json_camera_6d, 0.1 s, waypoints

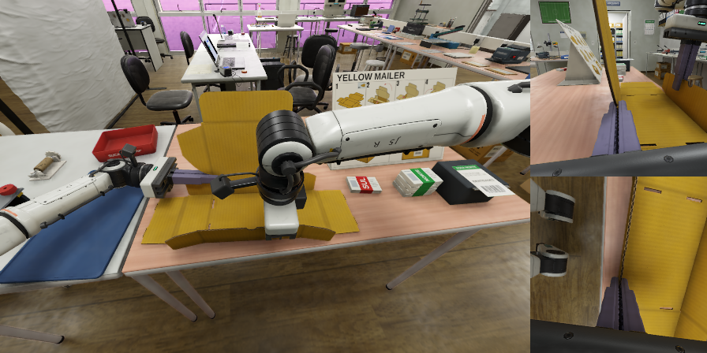R 20 122 430, -1 62 78, -6 -78 62, 2. L -143 4 537, 99 4 10, 6 60 -80, 2. Base. Head 0 44. Camera 1240, 0 -72 -70
{"right": {"position": [0.020, 0.122, 0.430], "rotation": [-0.998, 0.040, -0.040, -0.057, -0.782, 0.620], "gripper": 0.002}, "left": {"position": [-0.143, 0.004, 0.537], "rotation": [0.088, -0.801, -0.593, 0.057, 0.598, -0.799], "gripper": 0.002}, "base": [0.000, 0.000, 0.000], "head": [0.002, 0.770]}

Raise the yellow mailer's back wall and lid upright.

{"right": {"position": [0.018, 0.126, 0.430], "rotation": [-0.999, 0.034, -0.030, -0.045, -0.789, 0.613], "gripper": 0.030}, "left": {"position": [-0.143, 0.011, 0.539], "rotation": [0.092, -0.746, -0.660, 0.046, 0.665, -0.745], "gripper": 0.000}, "base": [0.000, 0.000, 0.000], "head": [0.011, 0.770]}
